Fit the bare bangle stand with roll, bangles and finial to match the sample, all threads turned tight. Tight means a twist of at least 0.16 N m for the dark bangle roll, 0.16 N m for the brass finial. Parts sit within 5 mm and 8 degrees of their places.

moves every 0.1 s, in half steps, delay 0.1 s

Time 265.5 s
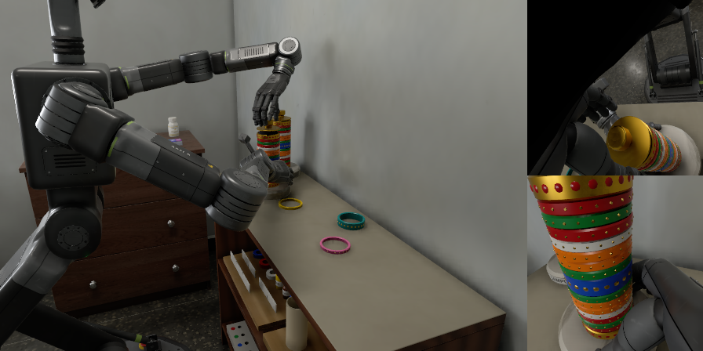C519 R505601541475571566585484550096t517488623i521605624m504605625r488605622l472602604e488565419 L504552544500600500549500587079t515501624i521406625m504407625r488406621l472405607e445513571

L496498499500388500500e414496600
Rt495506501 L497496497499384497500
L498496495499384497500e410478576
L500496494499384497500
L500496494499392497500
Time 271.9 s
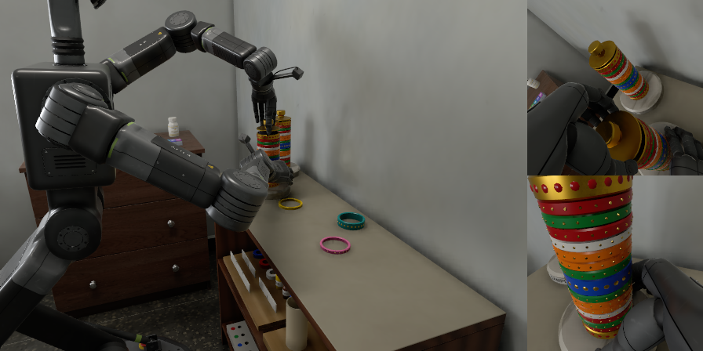C519 R505601541475571566585484550096t517489623i521605624m504605625r488605622l472602604e488565419 L506558543500600500471500404063t517492624i521414625m503413625r488416621l472416609e438487566

L495498502500614500500t498483499i499509500m501506500e432504586
L495498502498616499500t498486499i499508500
L495498502498616499500t498487499i499507500m500505500e428528584
L495498502498614499500
L496498505500606500500
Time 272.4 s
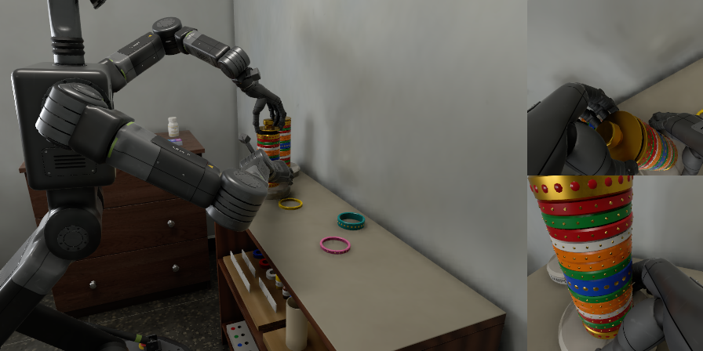C519 R505601541475571565585484550096t517489623i521605624m504605625r487605622l472602604e488565419 L505558543499600500404499472064t516492624i521414626m504413625r488418621l472417609e422491586

L496498505498596499500t497487499e462542546
L498498506498588499500m501505499
L498498506498582499500e487542525
L498498506498582499500
L500498506498582499500
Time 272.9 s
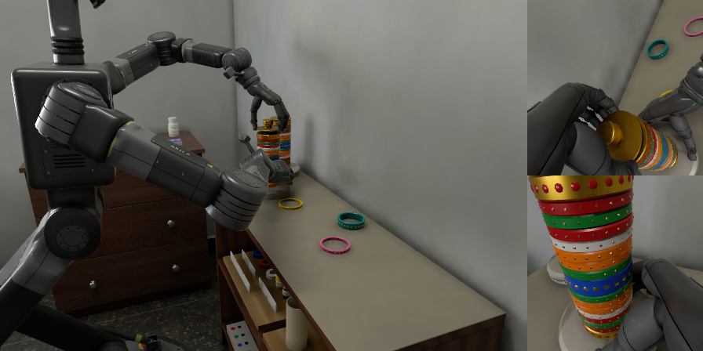C519 R505601541475571565585484550096t517489623i521605624m504605625r487605622l472602604e488565419 L504558543499600501412499547064t516492624i521414626m504412625r488418621l472417609e416502594

L500498506498586499500e528554500
L500498506500592500500
L500498504499602502500
Rr499488501 L502500505499610502500e576538451
L502498505497614501500
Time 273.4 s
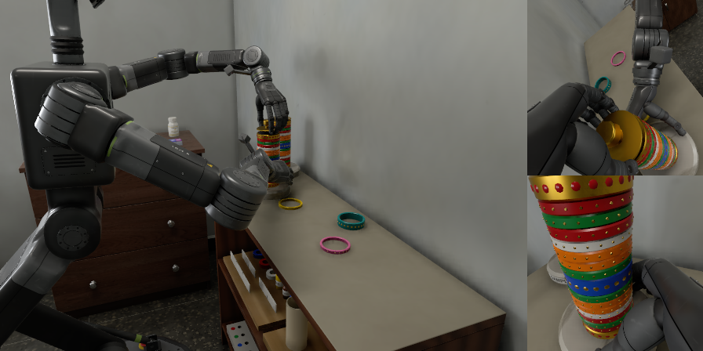C519 R505601541475571565585485550096t517489623i521605624m504605625r487605621l472602604e488565419 L504558544500600501474499597064t517492624i521413626m504412625r488418621l472417609e428514590

L503498503497614501500t495487500e589512415
Rr500487502 L503498503499616502500
L502498501500610500500
Rr500487503 L501498498499572502500t496485498i499512499m501508499
L501498498t497480497i499514499m501509499r501503500
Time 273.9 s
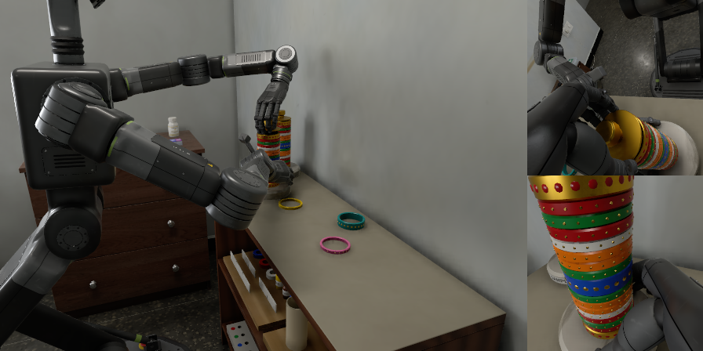C519 R505601541475571565585485550096t517489623i521605624m504605625r487605621l472602604e488565419 L504558545500600499558500581064t515492625i521413625m504412625r488418621l472417609e447516569

Lt497477497i499514499
Lt497480498i499513500
Rr500487503 Lt497483499i499510500m500506500r500502500
Lt497486499i498509500
L501498498500500500500t497487499m500507500
Lt498487499
Lt498486498i499511499
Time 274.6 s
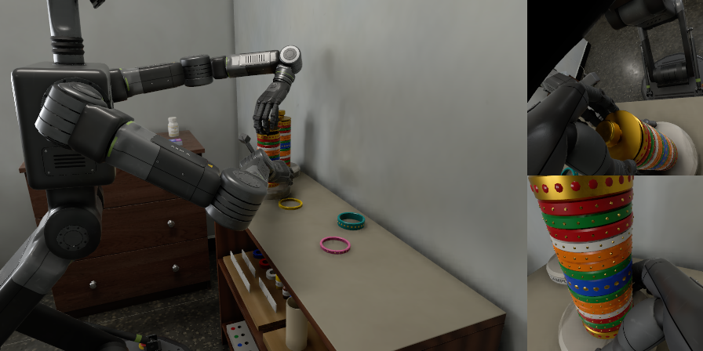C519 R505601541475571565586485549096t517489623i521605624m504605625r488605622l472602604e488565419 L504558545500600500561500579064t515491625i521413626m504411626r488417622l472417609e448516568

Lt498485498
Lt498485499
Lt498487499i499509500
Lt498491500i499507500m501505500r500501500
Lt499496500i499503500m500502500
Lt500500499i500500499m500499500r500499500
Lt500501500i500499500l500499500
L499498497t500502500i500499500m500498500r500498500l500497500
Lt499502500i500498500m500498500r500498500l500497500
Lt500504500i500496500m500496500r500495500l500495500
Lt500507500i499494500m500495500r500491500l500490498
Li499497500m500498499
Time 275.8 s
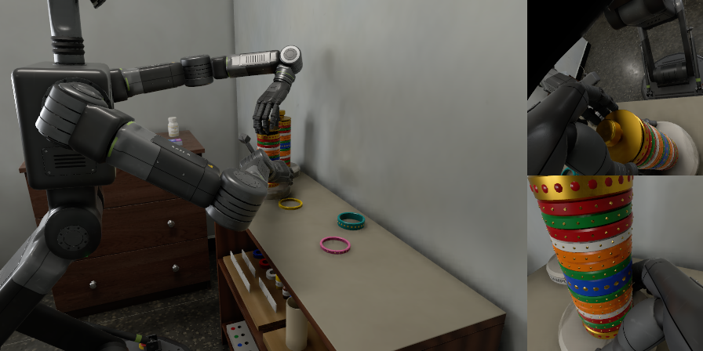C519 R505601541475571566586485549096t517489623i521605624m504605625r488605622l472602604e488565419 L505558545500600500561500580076t515497624i522407625m504406626r488410622l472409609e448516568

Lt500503500
L498498499500498500500m500501500
L498498499500464500500e477496534
L498498499502422501500
Rr499487502 L496498500500392500500
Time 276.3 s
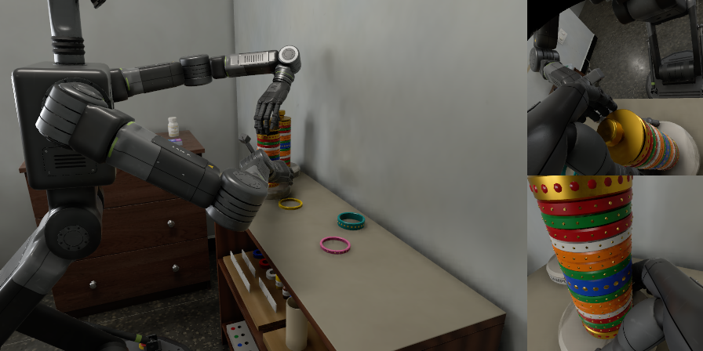C519 R505601541475571566586485549096t517489623i521605624m504605625r488605622l472602604e488565419 L505558544500600501540499592080t515501624i521406625m504406625r488406622l472405607e443515574

L494498498500384500500e409494597
L496498499498382499500
L497496497499382497500e411468568
L500496496499390497500
L500496496499400497500e442446525
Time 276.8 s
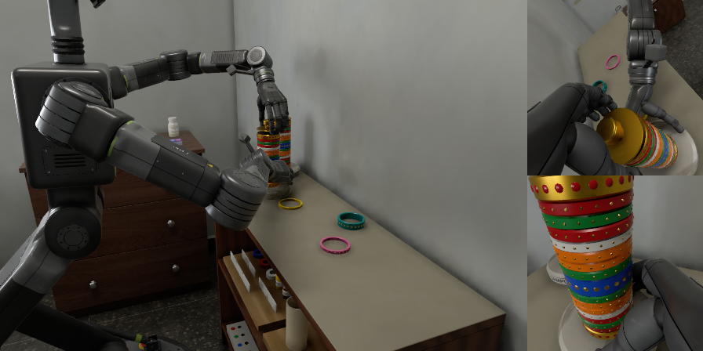C519 R505601541475571565585484550096t517488622i521605624m504605625r487605622l472602604e488565419 L504558544499600501447499585080t515501624i521406625m504406625r488406622l472405607e422510593

L500498496498406499500
L500498496498412499500e470430495
L500496496499416497500
L500496496501418498500
Rr500488502 L500498496500416500500e511462476
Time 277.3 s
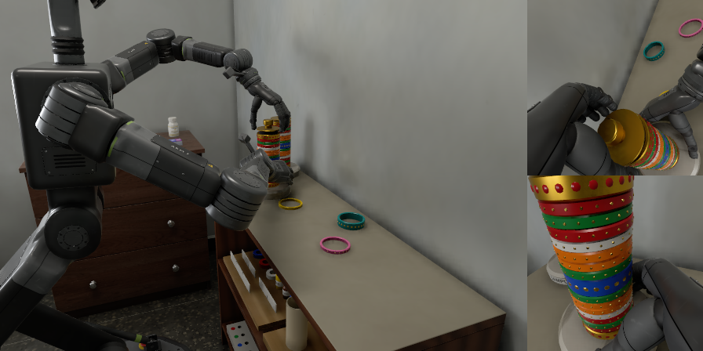C519 R505601541475571565585484550096t517489623i521605624m504605625r487605622l472602604e488565419 L504558544500600500403500525080t515501624i521406625m504406625r488406622l472405607e416494591

L501498496500418500500e528500483
L503500499500408500500
L503498499500396500500
L503496499502384501500
L503496499502384501500
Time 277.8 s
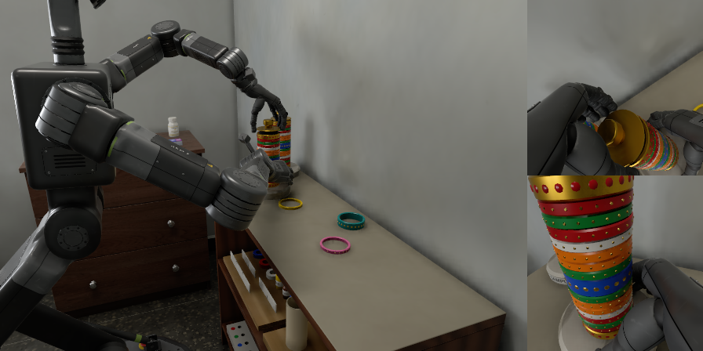C519 R505601541475571565585485550096t517489623i521605624m504605625r487605622l472602604e488565419 L505558544500600499416500446080t515501624i521406625m504406625r488406622l472405607e426490582

L501498498502384501500e572484414
L500498500500384500500
L498498499501382503500
L497500501499384502500e561518420
L498500499499384502500e554522422
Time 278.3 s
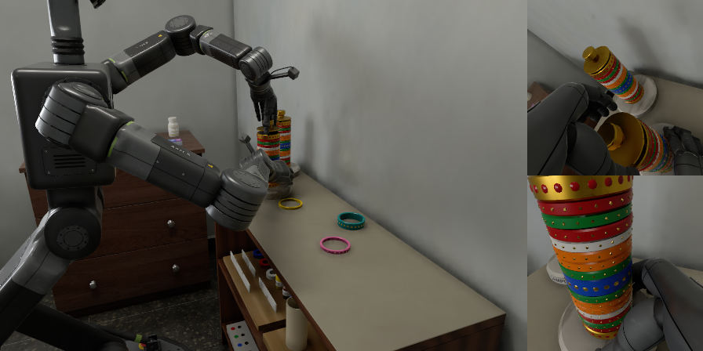C519 R505601541475571565585485550096t517489623i521605624m504605625r488605622l472602604e488565419 L506558544500600500499500400080t515501624i521406625m504406625r488406622l472405607e442491562

L497498501499384502500
L496498499501414503500
hold
L496498500500490500500
hold
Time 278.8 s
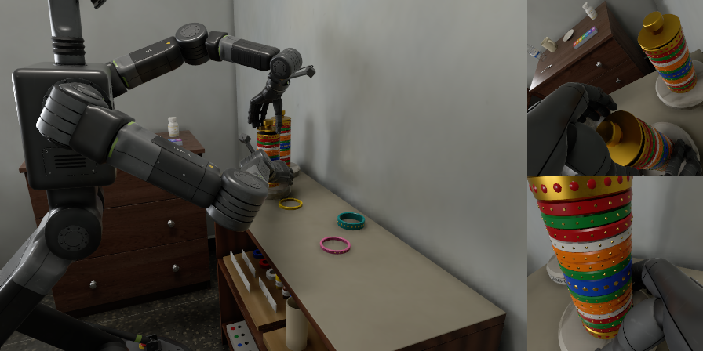C519 R505601541475571566585485550096t517489623i521605624m504605625r488605621l472602604e488565419 L505558544499600500555501416080t515501624i521406625m504406625r488406622l472405607e449496553

hold
hold
hold
Rr499488503
hold
hold
hold
hold
Rr499488502
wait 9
Rr499488501
hold
hold
Rt494506501 L498498499
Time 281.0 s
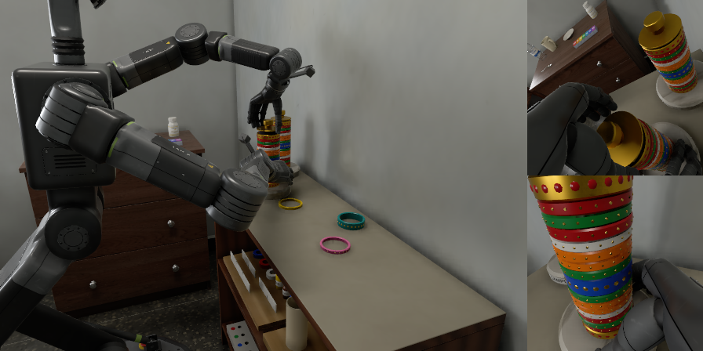C519 R505601541475571565585485550096t517489623i521605624m504605625r487605621l472602604e488565419 L505558544499600500555500416080t515501624i521406625m504406625r488406622l472405607e449496553

hold
Rr500488503
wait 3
Lt500494500i500507500m500505500r500505500l500504502
L500500500
Lt500494500i500507500m500505500r500505500l500504501
Lt500495500i500504500m500505500r500505500l500505501
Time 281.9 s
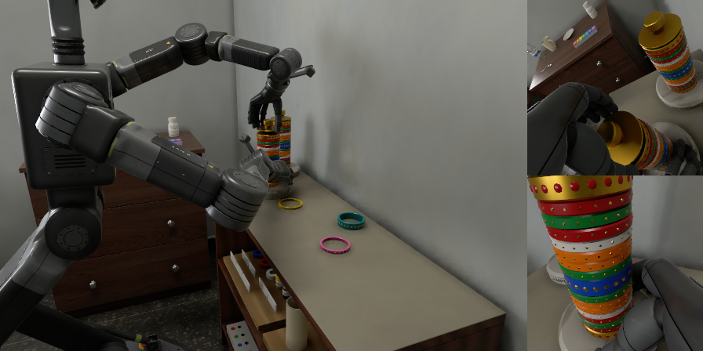C519 R505601541475571566586485549096t517489623i521605624m504605625r488605621l472602604e488565419 L506558544499600500555500416069t515495624i521412625m504410625r488410622l472409608e449496553

Lm500501500r500506500l500506501
Lt500486500i500508500m500503499r500505500
Lt501477498i500513500m500505499
Rt495505500r499487503 Lm500506499
Lm500507499r500502500l500502500
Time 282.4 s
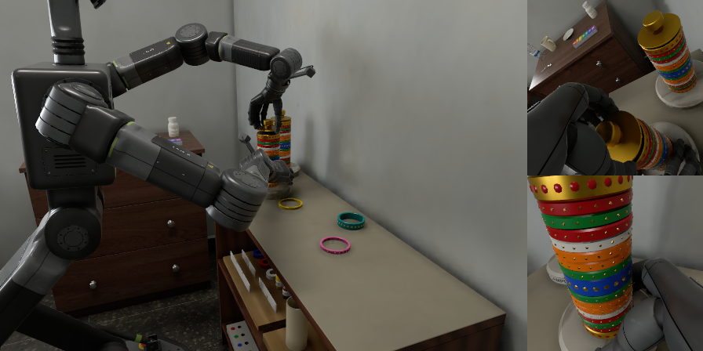C519 R505601541475571566586485549096t517489623i521605624m504605625r488605622l472602604e488565419 L506558544500600500555500416064t515492624i521414625m504412625r488417622l472415610e449496553

Lt502483499i499511500m500507500
L497498501500520500500t501485500i499510500m500506500
Rr499487502 L497498501500562500500t501487500e477468523
L498498499500598500500m500505500
L496498499500614500500t501485499
